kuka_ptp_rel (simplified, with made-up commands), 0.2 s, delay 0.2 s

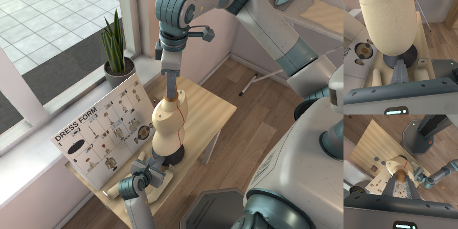R joints 108 16 -76 106 -67 103 -117, 471 3 428, 0 0 -100, -54 84 0, 32. L joints 6 24 -18 121 -116 82 -44, 458 67 29, 13 -75 -65, -99 -17 0, 0. Torso joints 685. Base. Camera 194 383 948, 34 -48 -81, -79 -62 4

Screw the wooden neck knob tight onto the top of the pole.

R: PTP_REL {A1 3.74, A2 0.69, A3 -4.51, A4 -0.13, A5 2.25, A6 -3.93, A7 12.43}
R: GRIP(21.6)
L: PTP_REL {A1 0.09, A2 0.02, A3 0.03, A4 0.17, A5 0.04, A6 0.13, A7 0.20}
SET_torso({t1 -1.5})
